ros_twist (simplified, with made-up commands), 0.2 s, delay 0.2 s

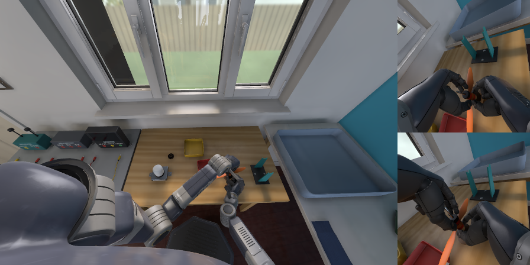R 434 -75 41, 72 45 -53, 53 -85 0, 4, tips 15 33 124, 16 59 125, 7 45 63, -10 43 56, -22 42 51. L 439 -69 86, -1 -1 -100, -85 53 0, 28, tips 15 -25 124, 24 -68 126, 6 -68 125, -10 -40 65, -22 -40 58. Base. Camera 105 20 786, 61 17 -78, 27 -96 0

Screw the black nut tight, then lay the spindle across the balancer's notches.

right_twist: {linear: {x: 0.000, y: 0.000, z: 0.000}, angular: {x: 0.00, y: 0.00, z: 0.00}}
right_gripper: {position: 0.000}
right_thumb: {thumb_x: 0.000, thumb_y: 0.000, thumb_z: 0.000}
right_index: {index_x: 0.000, index_y: 0.000, index_z: 0.000}
right_middle: {middle_x: 0.000, middle_y: 0.000, middle_z: 0.000}
right_ring: {ring_x: 0.000, ring_y: 0.000, ring_z: 0.000}
right_little: {little_x: 0.000, little_y: 0.000, little_z: 0.000}
left_twist: {linear: {x: 0.002, y: -0.001, z: -0.002}, angular: {x: 0.01, y: 0.00, z: 1.96}}
left_gripper: {position: 0.028}
left_thumb: {thumb_x: 0.000, thumb_y: 0.000, thumb_z: 0.000}
left_index: {index_x: 0.000, index_y: 0.000, index_z: 0.000}
left_middle: {middle_x: 0.000, middle_y: 0.000, middle_z: 0.000}
left_ring: {ring_x: 0.000, ring_y: 0.000, ring_z: 0.000}
left_little: {little_x: 0.000, little_y: 0.005, little_z: 0.006}
cmd_vel: {linear: {x: 0.000, y: 0.000}, angular: {z: 0.00}}
